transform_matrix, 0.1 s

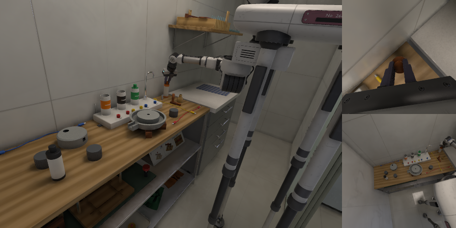R 841 -331 935, 35 -20 -92, -51 -86 0, 20. Base. Camera 24 861 1325, 48 -77 -43, -82 -57 10
matrix: 0.785 -0.515 0.345 0.841 -0.473 -0.857 -0.203 -0.331 0.401 -0.004 -0.916 0.935; gripper: 0.020
base: 0.000 0.000 0.000

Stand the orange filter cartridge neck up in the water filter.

matrix: 0.785 -0.515 0.346 0.838 -0.473 -0.857 -0.203 -0.325 0.401 -0.004 -0.916 0.957; gripper: 0.001
